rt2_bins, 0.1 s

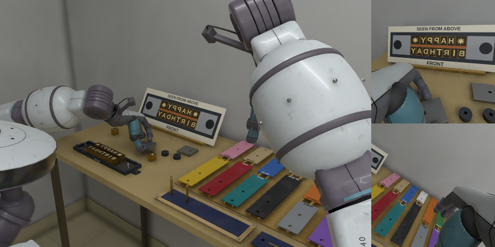R 651 -320 286, 0 0 -100, 100 0 0, 119, tips 21 -14 152, 30 130 154, 6 130 155. L 792 194 20, 22 -38 -90, -86 -51 1, 28, tips 24 -25 134, 25 -91 136, 9 -56 79. Base. Camera 25 -616 562, 71 59 -38, 64 -77 1

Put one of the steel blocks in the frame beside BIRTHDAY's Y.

0 128 128 128 128 128 128 0 128 128 128 128 128 128 128 128 128 128 128 128 128 128 128 227 128 128 128 128 128 128 128 128 128 128 128 128
